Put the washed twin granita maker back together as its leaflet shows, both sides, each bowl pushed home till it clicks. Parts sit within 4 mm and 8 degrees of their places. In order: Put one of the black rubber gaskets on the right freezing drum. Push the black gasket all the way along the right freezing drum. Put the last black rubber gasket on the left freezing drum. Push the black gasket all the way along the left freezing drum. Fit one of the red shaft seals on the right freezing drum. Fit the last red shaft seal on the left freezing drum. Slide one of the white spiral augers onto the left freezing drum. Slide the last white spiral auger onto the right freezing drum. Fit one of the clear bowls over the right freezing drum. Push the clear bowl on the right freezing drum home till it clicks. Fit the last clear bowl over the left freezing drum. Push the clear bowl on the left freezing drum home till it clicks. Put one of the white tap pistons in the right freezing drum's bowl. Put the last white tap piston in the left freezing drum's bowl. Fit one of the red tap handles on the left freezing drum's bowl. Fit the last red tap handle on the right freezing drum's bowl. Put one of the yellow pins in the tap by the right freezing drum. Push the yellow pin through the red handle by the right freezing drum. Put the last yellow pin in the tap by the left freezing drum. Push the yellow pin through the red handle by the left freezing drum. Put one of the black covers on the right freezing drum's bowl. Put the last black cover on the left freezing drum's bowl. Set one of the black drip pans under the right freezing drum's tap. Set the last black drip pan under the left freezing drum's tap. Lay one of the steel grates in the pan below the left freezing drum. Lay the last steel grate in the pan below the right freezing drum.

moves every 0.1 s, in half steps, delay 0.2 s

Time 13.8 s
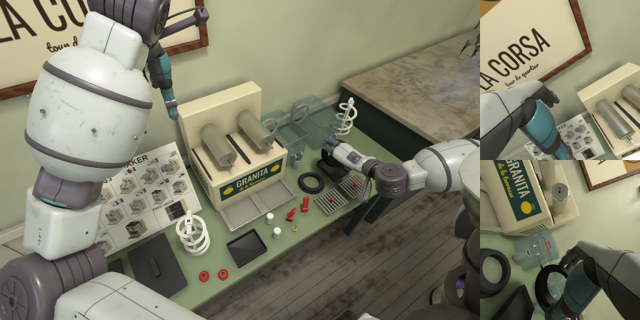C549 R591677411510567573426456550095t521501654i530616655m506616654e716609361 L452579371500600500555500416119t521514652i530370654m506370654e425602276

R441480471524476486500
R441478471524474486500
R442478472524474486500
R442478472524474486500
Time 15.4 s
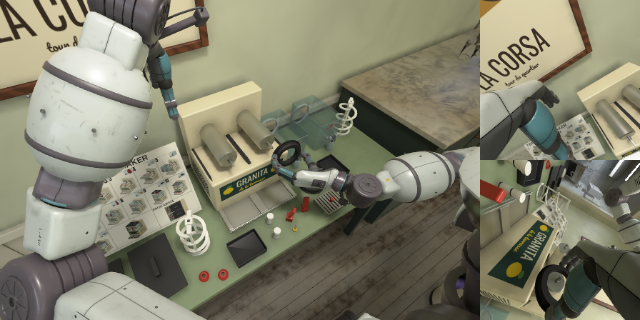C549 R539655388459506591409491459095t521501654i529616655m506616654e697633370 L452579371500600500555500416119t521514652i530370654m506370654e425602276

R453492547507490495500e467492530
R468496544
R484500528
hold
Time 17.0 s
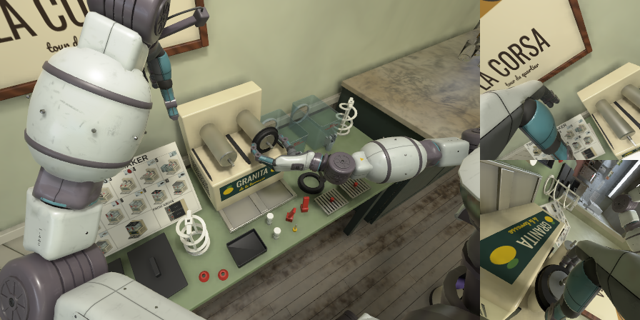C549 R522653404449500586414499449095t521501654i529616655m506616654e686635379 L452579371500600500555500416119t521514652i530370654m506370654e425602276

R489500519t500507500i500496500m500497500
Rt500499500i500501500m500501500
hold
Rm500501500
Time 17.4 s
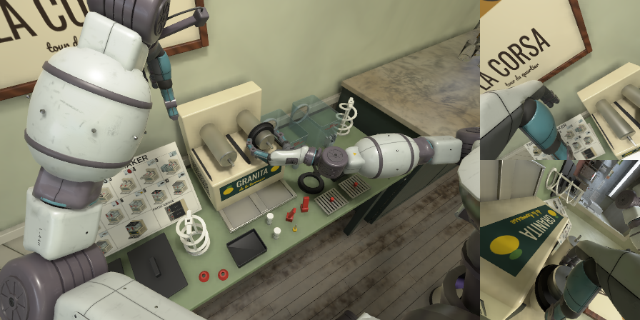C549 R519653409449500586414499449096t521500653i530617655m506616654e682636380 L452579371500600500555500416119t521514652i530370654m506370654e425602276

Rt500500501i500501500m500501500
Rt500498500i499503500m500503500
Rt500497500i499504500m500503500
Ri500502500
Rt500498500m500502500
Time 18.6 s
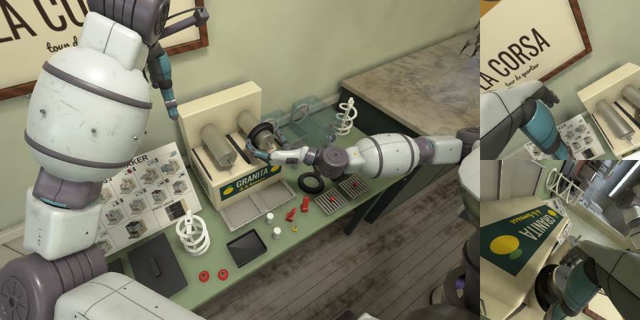C549 R519653409449501586414499449106t521494653i530621655m506622654e682636380 L452579371500600500555500416119t521514652i530370654m506370654e425602276

R507494483475498484500t500502499i500498499m500496500
R505492491470496481500t500505500i500494499m500493500e497420533
R502492497468494480500t500509500i500491499m500490500e493416533
R502492501469494478500i500490500m500495500e491418529
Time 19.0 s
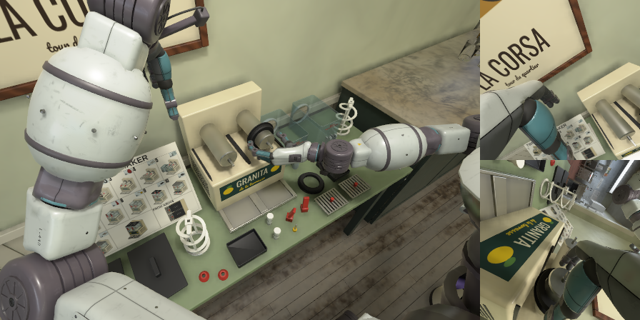C549 R521653405449519584414500448100t522498653i530618655m506618654e683627384 L452579371500600500555500416119t521514652i530370654m506370654e425602276

R501494498469494478500t500506500i500494500m500495500e487422527
R500492500468494480500m500499500
R500494500468494480500t500513500i500492500m500495500
R499492502469494478500t500502500i500498500m500499500 L500500500
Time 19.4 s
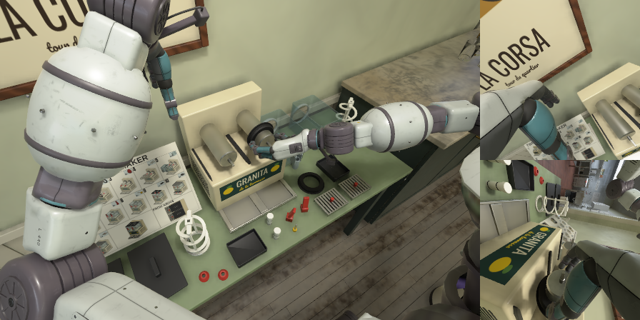C549 R521653404451544575417501444082t522506653i530608654m506610654e681610390 L452579371500600500555500416119t521514652i530370654m506370654e425602276

R499492502469496478500t500502500i500498500m500498500
R497492501468496480500t500496500i500503500m500499500e470422520
R496494503468494480500
R493494512472494480500
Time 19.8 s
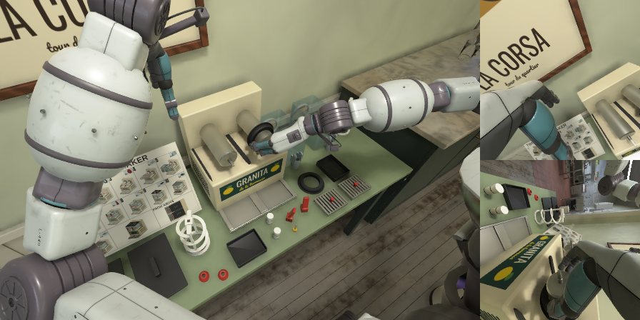C549 R522653404456566561419501441074t522512653i530604654m506607654e677595395 L452579371500600500555500416119t521514652i530370654m506370654e425602276

R486496522476496482500
R473498544484498488500
R461498565
R454500577e445500520
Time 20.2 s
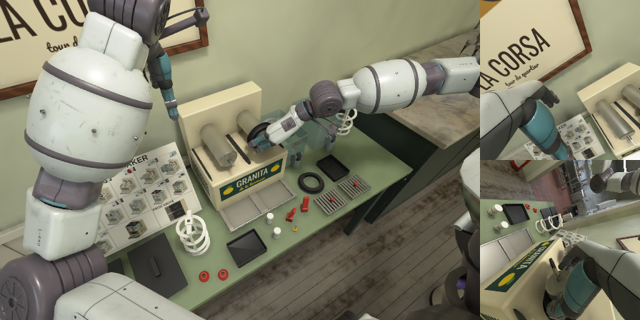C549 R520652406464581546422500438076t522510653i530606654m506607654e670583398 L452579371500600500555500416119t521514652i530370654m506370654e425602276

R454502577e446502518
R459500573t499500500e450508515
R464500564e458512513
R474502547e465510510
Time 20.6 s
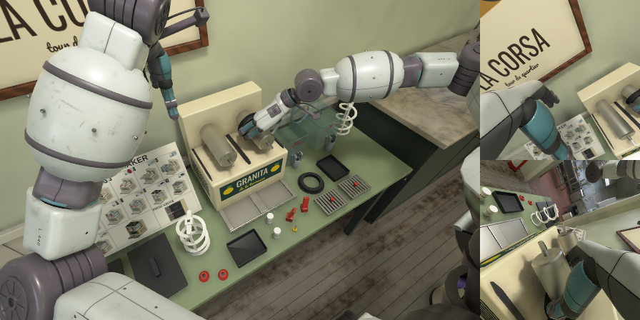C549 R510652422465583544422500437076t522510653i530606654m506607654e659583402 L452579371500600500555500416119t521514652i530370654m506370654e425602276

R482500531
R487498523
R494502515
R496500507
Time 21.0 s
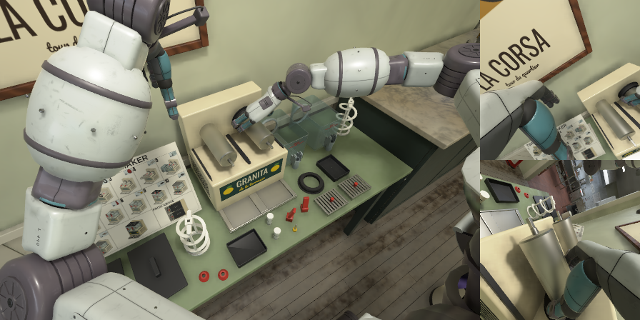C549 R505652431465583544422500437076t521510653i530606654m506607654e652585404 L452578371500600500555500416119t521514652i530370654m506370654e425602276

hold
hold
Rt497499500
R499498502t497498500i500501500 L503504504t500499500i500501500m500502500
R508486491t496496500i500503500m500502500 L521512507500508500500m500501500e493492492
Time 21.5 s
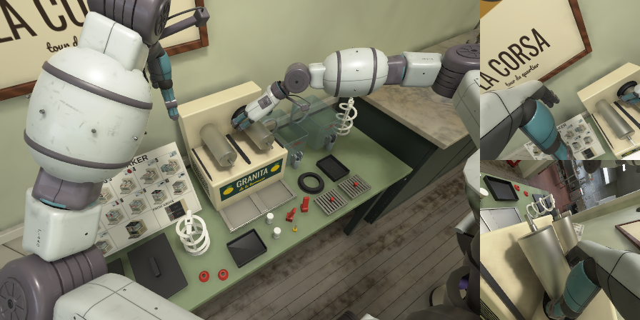C549 R505652432465583544422500438076t523510653i530606654m506607654e651586405 L453579371500600500555500416119t521514652i530370654m506370654e425602276

R517468473t496495500m500503500e525478493 L545526514500518500500t500491502i500507502m500505500e487478479
R529448452e538466489 L571536517500526500500t500498501i500502501m500503500e485466473
R535432437t501499500m500501500e546462484 L589540518501534498500e487460474
R542432434t502501500e549466482 L596548522501536498500e494476490
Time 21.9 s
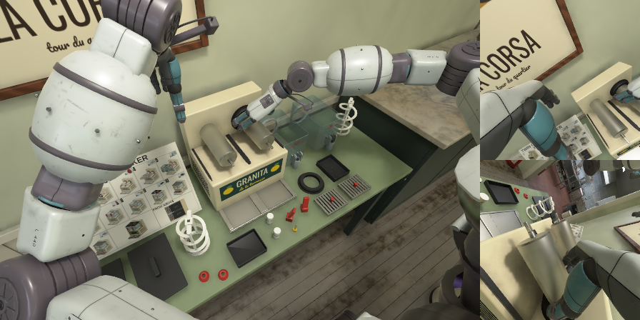C549 R506650430465583544422500438081t520507653i530609654m506608654e653584404 L457582373499600499550500413117t521511653i530373654m506372654e424600274

R546434443498502499500e553470479 L596552524501536498500e505506512
R560452479498508499500e568482474 L596554529501538498500
R578472516497512501500e578496468 L596554529500538496500
R586488544497516501500e578506464 L594554528500536496500
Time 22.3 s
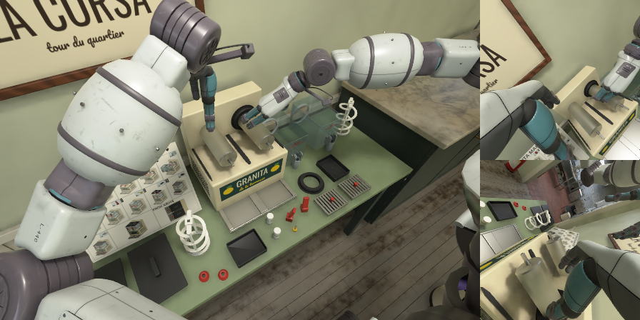C549 R516633416465582545421500439082t521507653i530609654m506609654e664576400 L479593378498600499523500403116t521510653i530374655m506374654e423595273

R587496553499518502500e571512464 L596554524501536498500
R585498557500518500500e565510466 L593558522501534498500
R585502557500518500500e560512463 L587564521501534498500
R581500557500516500500e556512465 L581570523499532497500
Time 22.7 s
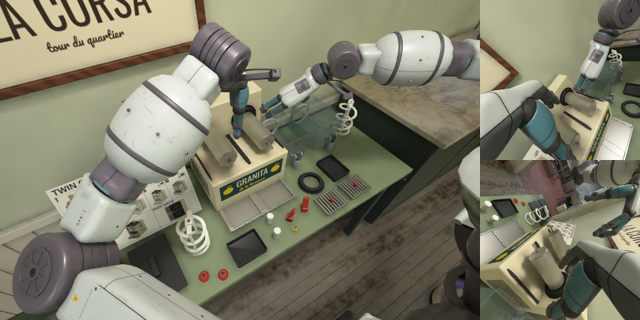C549 R532631424469582548415499447082t521507653i530609654m506609654e680577393 L496603383499600499499499400116t521510653i530374655m506374654e427603282

R574500553499516502500e548510467 L579572524499530497500
R559502542500514500500 L577578523501528498500
R541500530500510500500 L572580520501528498500
R522498514 L567586515501526498500
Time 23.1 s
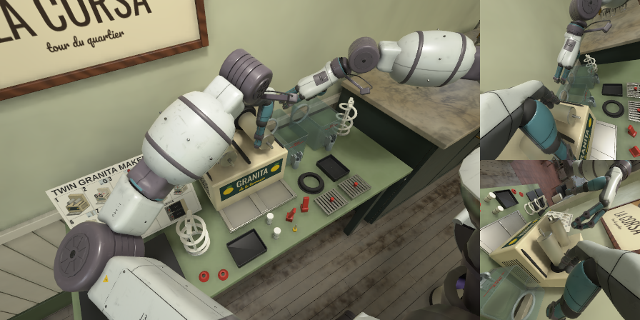C549 R551631437475582551409498460082t521507653i530609654m506609654e692579386 L516620388499600499473499404116t521510653i530374655m506374654e434612290

L565588516501526498500
L562590516501524498500
L562588516501524498500e531546515
L562590516500524500500e532542516
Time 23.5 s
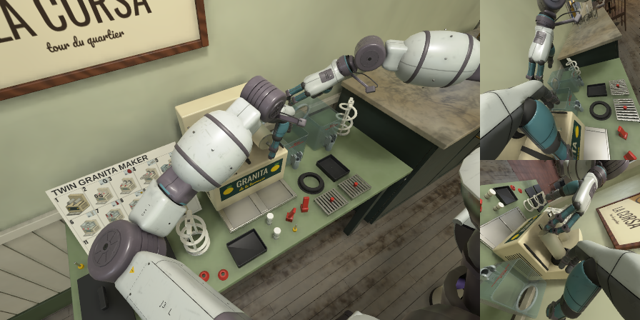C549 R555631440477582552407498462082t521507653i530609654m506609654e696580383 L531638392499600499454499411116t521510653i530374655m506374654e441623296

L562588516500524500500e536544518
L563590515501522498500e539548517
L562590516503522499500e539546517
L562590516503524499500e543542517
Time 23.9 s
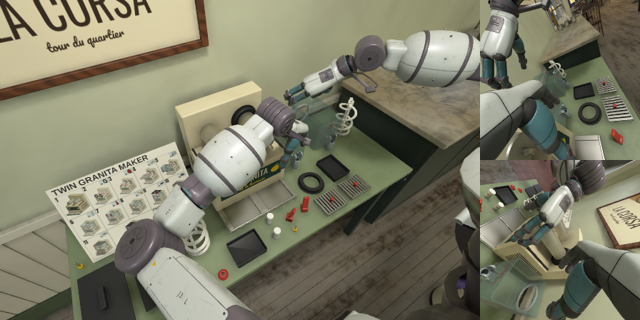C549 R555631440477582552407498462082t521507653i530609654m506609654e696580383 L545657396499600498439498421116t521510653i530374655m506374654e448633300

L562588516501524498500e547540519
L562588516501524498500e548538520
L562590516501524498500
L559586517501522498500
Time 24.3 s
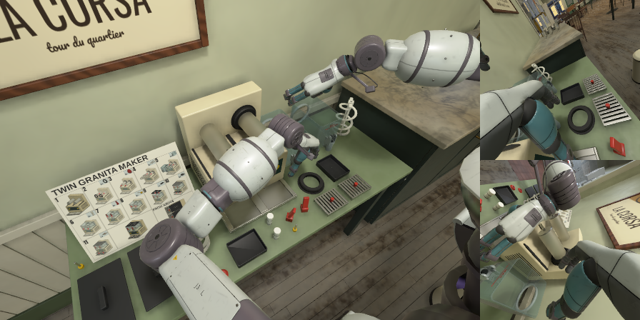C549 R555631440477582552407498462082t521507653i530609654m506609654e696580383 L558677400500600499426499433116t521510653i530374655m506374654e458642304

L556582515503520499500
L546566512502516501500
R500500500 L535546508500512500500
L519522504
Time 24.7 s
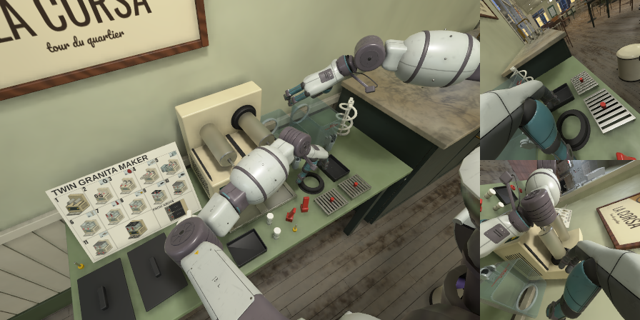C549 R555631440477582552407498462082t521507653i530609654m506609654e696580383 L570695403500600499416499446116t521510653i530374655m506374654e469649309

L504508500
L497500501503500499500
hold
hold
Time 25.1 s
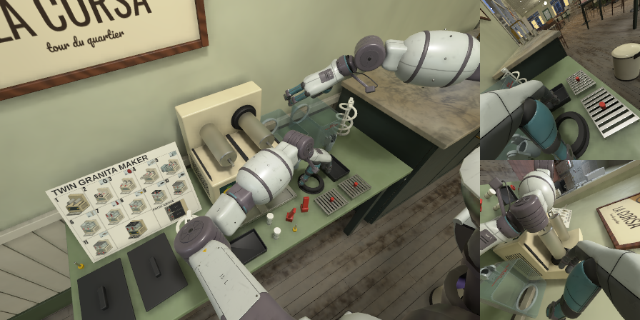C549 R555631440477582552407498462082t521507653i530609654m506609654e696580383 L574699404499600499414499449116t521510653i530374655m506374654e474652311

L498514503
L495530504
L496542503
L497540501e505510496
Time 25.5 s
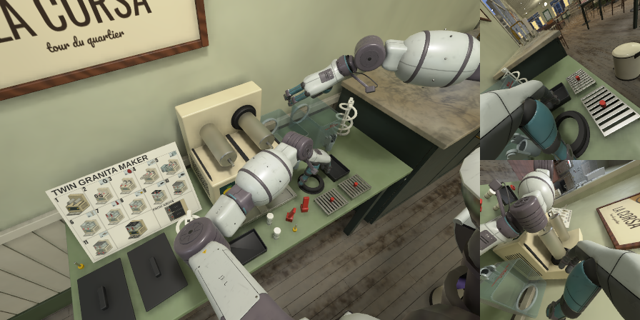C549 R555631440477582552407498462082t521507653i530609654m506609654e696580383 L573701404500600500414500449116t521510653i530374655m506374654e473652310

L500534500
L499522502
L501514498
L500504500
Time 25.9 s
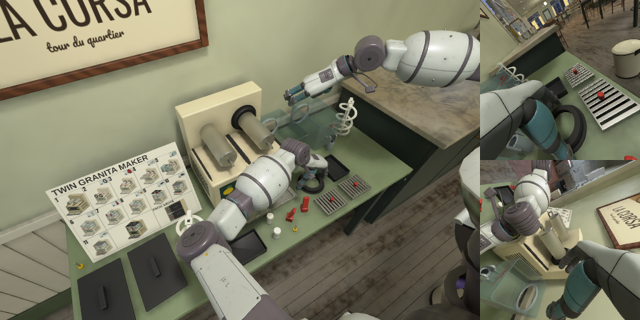C549 R555631440477582552407498462082t521507653i530609654m506609654e696580383 L573709405500600499414499449116t521510653i530374655m506374654e475655309

hold
Lt500498500m500502500
Lt500494500i500503500m500505500
Lt500491500i500507500m500508500
Lt500490500i500509499m500510500
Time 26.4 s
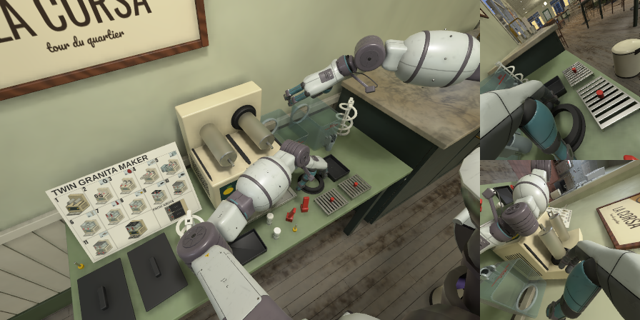C549 R555631440477582552407498462082t521507653i530609654m506609654e696580383 L573710405500600500414500449115t521510653i530374655m506374654e475656309

Lt500495500i500509499m500510500
Lt500498500i500499500m500501500
Lt500487501i500503501m500501500
Lt500476501i500510502m500504500
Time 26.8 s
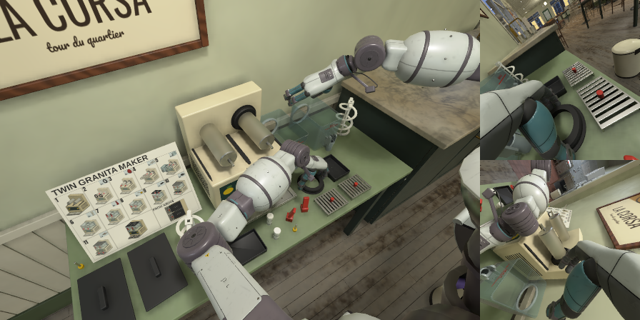C549 R555631440477582552407498462082t521507653i530609654m506609654e696580383 L573710405500600500414500449098t522502653i530383654m506384654e475656309

Lt501471500i500517502m500509500
Lt501473500i499518502m500510500
L500498500t501472500i499519501m500512500
L500488500
L500476500m501511500
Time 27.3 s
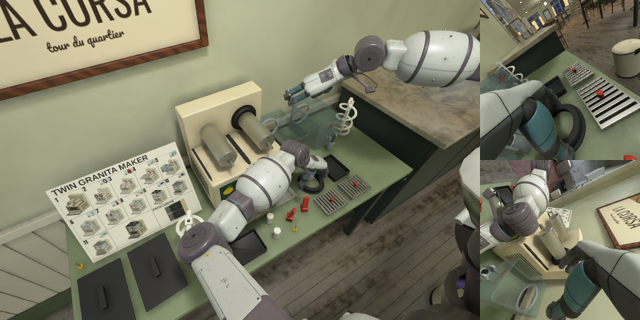C549 R555631440477582552407498462082t521507653i530609654m506609654e696580383 L573710405500600500414500449095t521498653i530382655m506383654e475656309

L500464500
L500458500
L500460500
L500466500
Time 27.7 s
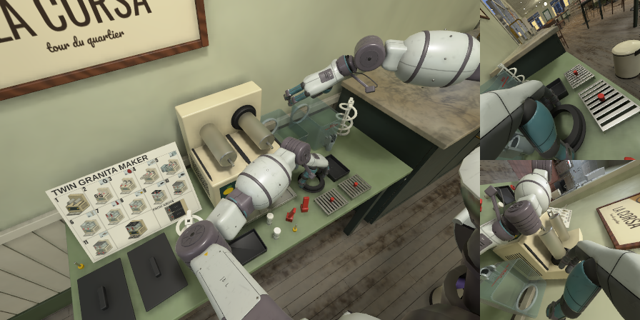C549 R555631440477582552407498462082t521507653i530609654m506609654e696580383 L573707405500600500414500449095t521499653i530383655m506384655e474654309

L500480500
hold
hold
L491482488506500506500
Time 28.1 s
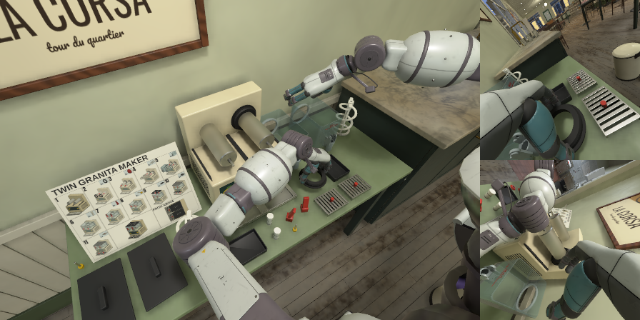C549 R555631440477582552407498462082t521507653i530609654m506609654e696580383 L573699405500600500414500449095t521499653i530383655m506384655e473652311

L480460470515500511500
L470440456523500513500
L463430447528502516500e435472465
L461422443530502517500e436466464
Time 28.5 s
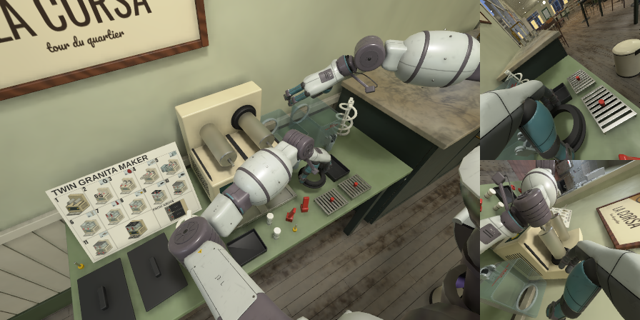C549 R555631441477582552407498462082t521507653i530609654m506609654e696580383 L570695402496600505414499449095t521499653i530383655m506384655e469650309

L461422443530500517500t502471499i499517501m500510499e441468462
L460424441529500518500
L459426442529502518500
L458424444530502519500
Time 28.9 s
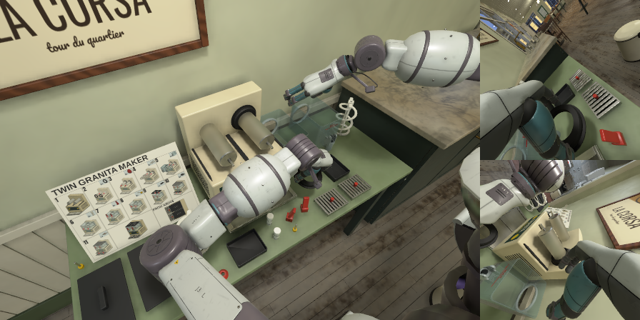C549 R555631440477582552407498462082t521507653i530609654m506609654e696580383 L562679391485595527414500449095t521499653i530383655m506384655e456644301

L457428446530500519500
L454438451530500519500
L450450458530500519500
L447462463530500519500
